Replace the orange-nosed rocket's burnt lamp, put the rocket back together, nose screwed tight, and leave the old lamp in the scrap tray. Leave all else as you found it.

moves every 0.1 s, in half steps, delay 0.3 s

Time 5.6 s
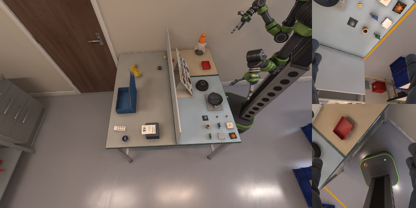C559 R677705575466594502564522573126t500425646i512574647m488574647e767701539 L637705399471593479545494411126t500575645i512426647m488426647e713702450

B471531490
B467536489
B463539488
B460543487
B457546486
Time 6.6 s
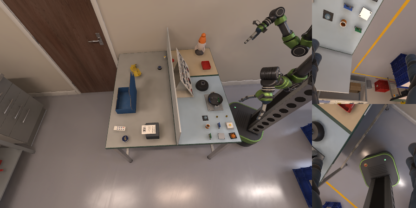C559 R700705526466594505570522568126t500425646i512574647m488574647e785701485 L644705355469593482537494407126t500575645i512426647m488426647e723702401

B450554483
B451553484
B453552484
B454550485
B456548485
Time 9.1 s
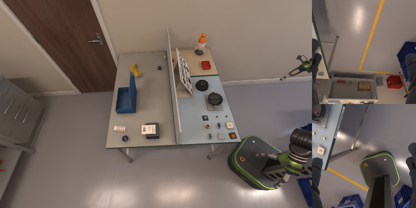C559 R729705425468594513585522548126t500425646i512574647m488574647e801701361 L633705272466593490513494401126t500575645i512426647m488426647e720702296

B482565455
B481566454
B481566454
B481565455
B482563457
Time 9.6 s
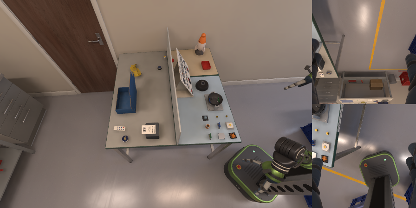C559 R728705401471594518591522534126t500425646i512574647m488574647e788701326 L608705266465593495497494400126t500575645i512426647m488426647e697702275

B483560459
B484555462
B485550466
B487544470
B489537474
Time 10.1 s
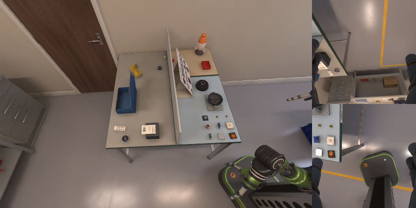C559 R722705376474594522596522519126t500425646i512574647m488574647e771701294 L583705262464593501481494402126t500575645i512426647m488426647e673702257

B491529479
B493521485
B496513491
hold
hold
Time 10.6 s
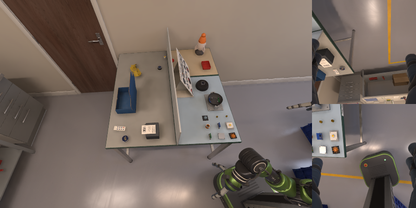C559 R717705362477594525597522509126t500425646i512574647m488574647e758701277 L566705262465593505471494404126t500575645i512426647m488426647e658702249

hold
B500502500
B501507500
B503514500
B505522500
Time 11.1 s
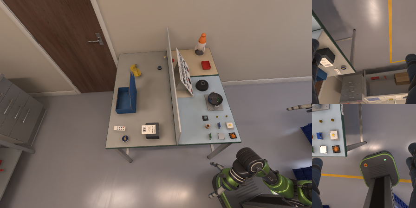C559 R717705362477594525597522508126t500425646i512574647m488574647e757701276 L566705263465593505471494405126t500575645i512426647m488426647e657702249

B507529500
B508534500
B510540501
B511545501
B512550501
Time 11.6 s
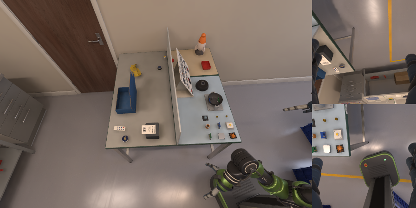C559 R704705360477594525597522509126t500425646i512574647m488574647e745701274 L553705261465593505471494405126t500575645i512426647m488426647e644702247

B513555501
B514559501
B515562501
B515564501
B516566501
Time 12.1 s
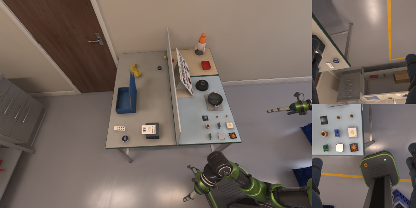C559 R680705357476594525597522509126t500425646i512574647m488574647e716701271 L529705258464593505471494405126t500575645i512426647m488426647e616702244

B516567501
B516568501
B516567500
B516566500
B515564501
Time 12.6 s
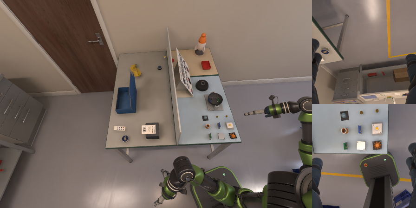C559 R643705353477594525597522509126t500425646i512574647m488574647e680701267 L492705253465593505471494404126t500575645i512426647m488426647e580702239

B515561501
B514558501
B513554501
B512549501
B511544501
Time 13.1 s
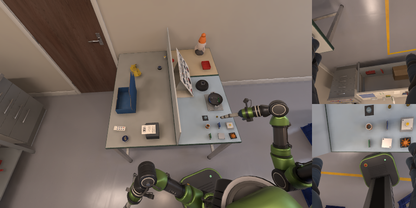C559 R607705348477594525597522509126t500425646i512574647m488574647e646701263 L456705248465593505471494404126t500575645i512426647m488426647e545702235

B509538500
B507532500
B506526500
B505519501
B503512501
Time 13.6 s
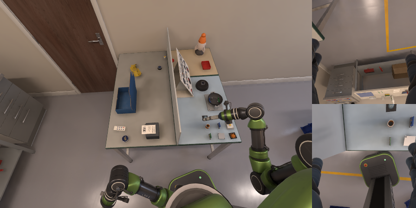C559 R580705345477594525597521510126t500425646i512574647m488574647e623701260 L430706244465594505472494404126t500575645i512426647m488426647e522702232

B501506500
B500503498
B499505496
B499510494
B498515491
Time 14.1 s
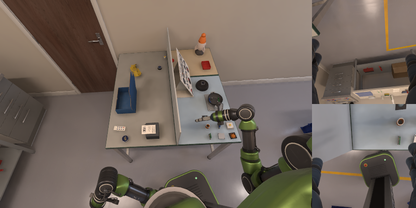C559 R574705344477594525597522510126t500425646i512574647m488574647e616701259 L424705243465593505472494404126t500575645i512426647m488426647e516702231

B498519488
B498524485
B498529482
B497532479
B496536477
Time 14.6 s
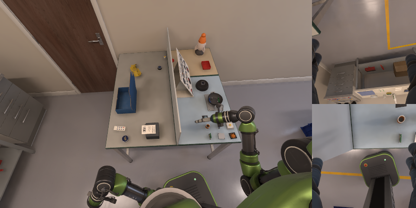C559 R572705340477594526597522506126t500425646i512574647m488574647e610701253 L418705245465593506468494405126t500575645i512426647m488426647e508702229

B496540475
B496544473
B496547470
B496550468
B496553466
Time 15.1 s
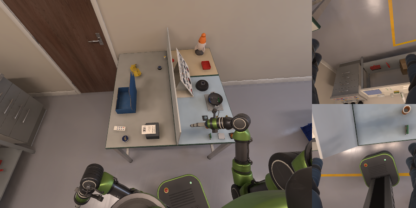C559 R563705331480594527598522497126t500425646i512574647m488574647e593701241 L401705250465593509460494409126t500575645i512426647m488426647e490702226

B495557464
B495559462
B495561461
B495564460
B495566459
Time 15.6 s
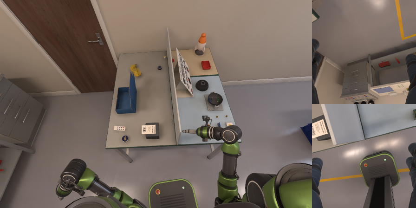C559 R550705320483594530597522486126t500425646i512574647m488574647e567701226 L380705259467593513450494414126t500575645i512426647m488426647e463702225

B495567458
B495568457
B495570456
B495570455
B495571455
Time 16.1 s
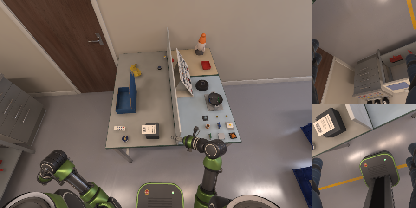C559 R529705308488594532593522470126t500425646i512574647m488574647e533701213 L351705276469593518436494424126t500575645i512426647m488426647e430702228

B495571455
B495571455
B495570455
B495569456
B495568457
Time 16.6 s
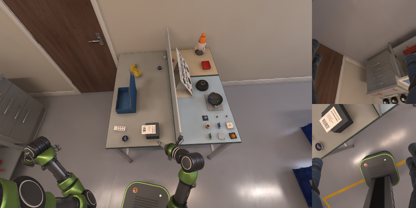C559 R507705299494594534587522455126t500425646i512574647m488574647e495701205 L326705297473593523424494435126t500575645i512426647m488426647e396702237

B495567458
B495566458
B495564459
B495562461
B495559463
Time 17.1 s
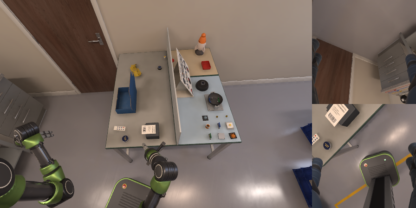C559 R484705294499594534578522441126t500425646i512574647m488574647e458701203 L306705321477593527414494449126t500575645i512426647m488426647e365702251

B496556464
B496553466
B496551468
B496548470
B496544472
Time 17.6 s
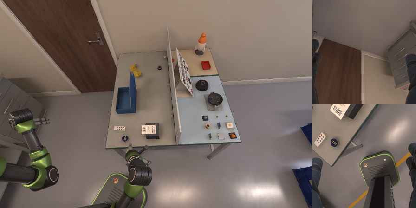C559 R465705293504594534569522431126t500425646i512574647m488574647e426701207 L291705345481593530408494461126t500575645i512426647m488426647e340702266

B496540475
B496536477
B497532480
B497528482
B498524485
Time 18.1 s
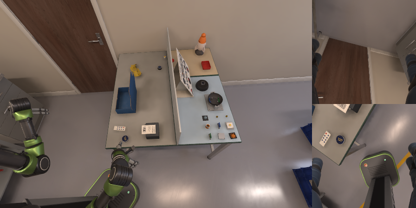C559 R450705294508594533562522425126t500425646i512574647m488574647e403701212 L283705363484593532405494470126t500575645i512426647m488426647e324702280

B498519488
B499515491
B499511493
B499506496
B499503497
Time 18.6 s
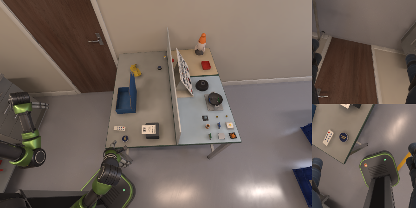C559 R443705295509594533558522421126t500425646i512574647m488574647e391701216 L279705373486593533403494475126t500575645i512426647m488426647e316702288

B499505495
B497511489
B495518482
B493525475
B492532468
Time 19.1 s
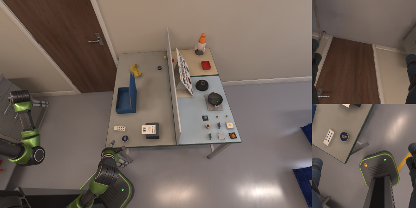C559 R442705294510594533556522420126t500425646i512574647m488574647e387701216 L280705375486593533403494477126t500575645i512426647m488426647e313702290

B490538462
B489543457
B488548452
B488553447
B487558442
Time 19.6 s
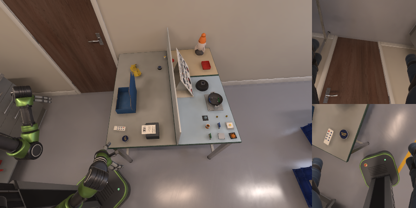C559 R430705290514594531546522414126t500425646i512574647m488574647e367701219 L280705391491593535401494490126t500575645i512426647m488426647e303702302

B486561439
B486564436
B485566434
B485568432
B485569431
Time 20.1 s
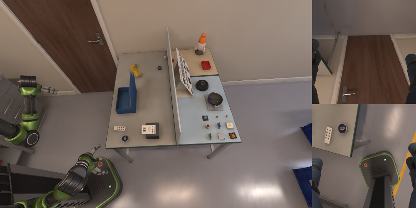C559 R412705286520594528528522407126t500425646i512574647m488574647e333701231 L285705414498593536401494509126t500575645i512426647m488426647e288702325

B485569431
B485568432
B485567434
B486565435
B486562438
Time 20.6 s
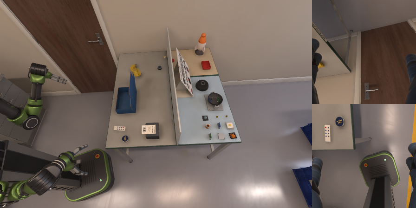C559 R388705286526594522504522402126t500425646i512574647m488574647e298701253 L297705442507593535406494534126t500575645i512426647m488426647e278702355

B486559441
B487555445
B488550450
B489545455
B490539460
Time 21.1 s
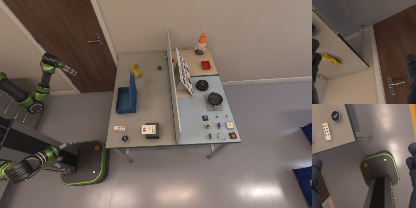C559 R367705292531594515481522404126t500425646i512574647m488574647e272701280 L314705465515593532417494555126t500575645i512426647m488426647e276702384

B492533466
B493527473
B495521479
B496514486
B498507493
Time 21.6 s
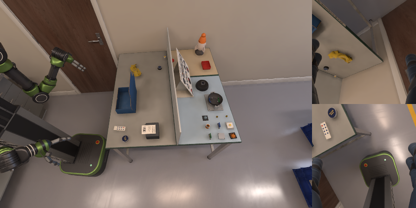C559 R354705299533594510467522408126t500425646i512574647m488574647e259701299 L328705478519593530426494567126t500575645i512426647m488426647e278702401

hold
hold
hold
hold
hold
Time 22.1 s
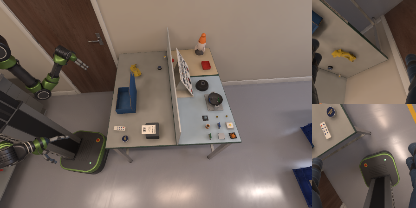C559 R352705300533594509464522409126t500425646i512574647m488574647e257701303 L332705480521593529428494569126t500575645i512426647m488426647e279702405

hold
B500502499
B498506496
B496512492
B495518489
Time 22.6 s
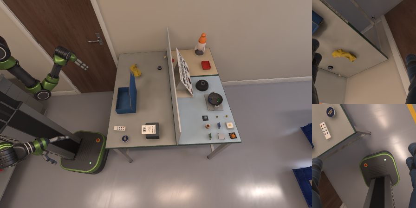C559 R352705300533594509464522409126t500425646i512574647m488574647e257701303 L332705480521593529428494569126t500575645i512426647m488426647e279702405

B494525485
B492531481
B490536478
B489541475
B488546472
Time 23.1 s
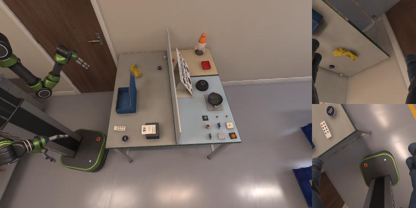C559 R347705306533594508459522411126t500425646i512574647m488574647e253701314 L337705487522593528432494573126t500575645i512426647m488426647e280702415

B487551469
B487555466
B486559464
B485562462
B484564460
